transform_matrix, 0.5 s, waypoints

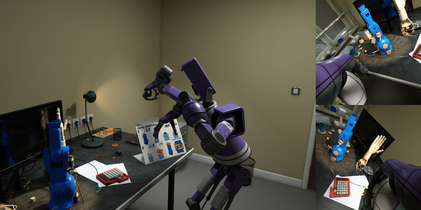R 408 -195 528, 2 0 -100, 99 -15 2, 8, tips 18 30 107, 19 62 108, 7 44 66, -10 42 59. L 430 173 423, 0 0 -100, -100 0 0, 96, tips 15 12 123, 21 -106 124, 4 -106 125, -13 -107 122. Base. Camera 906 1429 908, -31 -92 -23, -95 32 1
right matrix: 0.155 0.988 0.020 0.408 0.988 -0.155 -0.002 -0.195 0.001 0.020 -1.000 0.528; gripper: 0.008; thumb: 0.018 0.030 0.107; index: 0.019 0.062 0.108; middle: 0.007 0.044 0.066; ring: -0.010 0.042 0.059
left matrix: 0.001 -1.000 0.001 0.430 -1.000 -0.001 0.000 0.173 0.000 -0.001 -1.000 0.423; gripper: 0.096; thumb: 0.015 0.012 0.123; index: 0.021 -0.106 0.124; middle: 0.004 -0.106 0.125; ring: -0.013 -0.107 0.122
base: 0.000 0.000 0.000

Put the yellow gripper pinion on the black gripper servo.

right matrix: 0.155 0.988 0.019 0.408 0.988 -0.155 -0.002 -0.195 0.001 0.019 -1.000 0.528; gripper: 0.005; thumb: 0.018 0.031 0.106; index: 0.019 0.058 0.105
left matrix: 0.001 -1.000 0.001 0.430 -1.000 -0.001 0.000 0.172 0.000 -0.001 -1.000 0.423
base: 0.115 0.084 -0.067
